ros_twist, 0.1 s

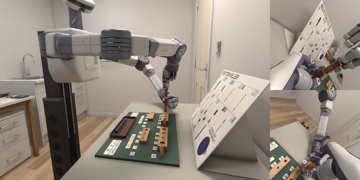R 548 27 979, -4 0 -100, -21 98 1, 20, tips 15 30 124, 24 64 125, 7 64 125, -10 41 66, -22 39 59. L 549 33 888, -39 -92 1, -92 39 8, 9, tips 15 -34 125, 24 -57 126, 7 -58 125, -10 -43 56, -22 -41 51. Base. Camera 570 -825 1121, -22 96 -18, 97 22 -3

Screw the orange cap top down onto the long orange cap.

right_twist: {linear: {x: -0.005, y: -0.006, z: 0.001}, angular: {x: 0.01, y: 0.02, z: 2.00}}
right_gripper: {position: 0.020}
right_thumb: {thumb_x: 0.000, thumb_y: 0.000, thumb_z: 0.000}
right_index: {index_x: 0.000, index_y: 0.000, index_z: 0.000}
right_middle: {middle_x: 0.000, middle_y: 0.000, middle_z: 0.000}
right_ring: {ring_x: 0.000, ring_y: 0.000, ring_z: 0.000}
right_little: {little_x: 0.000, little_y: 0.000, little_z: 0.000}
left_twist: {linear: {x: 0.000, y: 0.000, z: 0.000}, angular: {x: 0.00, y: 0.00, z: 0.00}}
left_gripper: {position: 0.000}
left_thumb: {thumb_x: 0.000, thumb_y: 0.000, thumb_z: 0.000}
left_index: {index_x: 0.000, index_y: 0.000, index_z: 0.000}
left_middle: {middle_x: 0.000, middle_y: 0.000, middle_z: 0.000}
left_ring: {ring_x: 0.000, ring_y: 0.000, ring_z: 0.000}
left_little: {little_x: 0.000, little_y: 0.000, little_z: 0.000}
cmd_vel: {linear: {x: 0.000, y: 0.000}, angular: {z: 0.00}}
